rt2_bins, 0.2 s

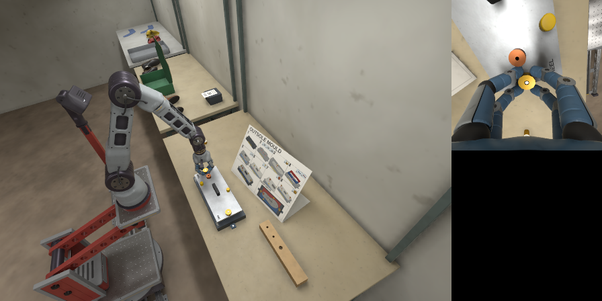R 686 -19 78, 1 1 -100, -96 29 -1, 10, tips 19 -12 147, 18 13 147, -18 13 147, -18 -13 147. Base. Camera 539 -878 1035, 22 68 -69, 91 -41 -11

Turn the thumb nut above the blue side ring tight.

0 128 129 128 128 128 108 255 128 132 126 128 122 125 128 122 125 128 134 125 128 128 128
